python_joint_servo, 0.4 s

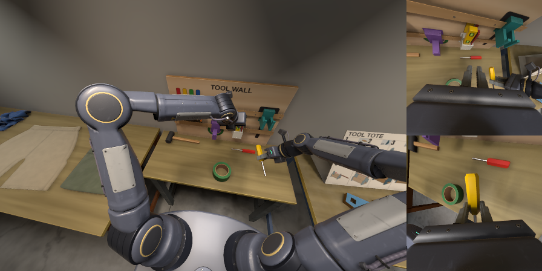R joints 38 31 29 106 -7 38 -30, 471 -224 935, 18 46 -87, 37 -85 -38, 25. L joints -10 35 34 94 125 -42 -116, 525 -65 1093, 49 -34 -81, -16 -94 30, 11. Torso joints 537. Base. Camera 50 12 1548, 65 11 -76, 17 -99 0
right.servo_j([0.660, 0.540, 0.506, 1.846, -0.125, 0.671, -0.518])
right.gripper.move(0.025)
left.servo_j([-0.181, 0.615, 0.596, 1.644, 2.178, -0.725, -2.029])
left.gripper.move(0.011)
torso.move(0.537)
base.move(0.000, 0.000, 0.000)

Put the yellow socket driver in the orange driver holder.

right.servo_j([0.807, 0.560, 0.865, 1.892, 0.101, 0.687, -0.727])
right.gripper.move(0.000)
left.servo_j([0.289, 0.621, 1.047, 1.615, 2.648, -0.938, -2.461])
